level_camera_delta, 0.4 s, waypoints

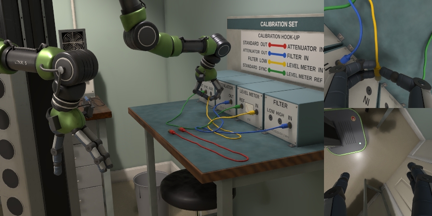R -207 329 805, 20 97 -10, 87 -23 -44, 126, tips 0 -75 146, 12 74 147, -12 74 147. L 183 351 1520, 12 99 1, -90 11 42, 5, tips 0 11 125, 12 -11 130, -12 -12 130. Base. Camera 1257, -1 24 97, 100 5 0

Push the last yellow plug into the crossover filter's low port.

R500500500500500500500i500500500m500500500 L547481333502550505495t500489494i500511493m500512493 B500500500
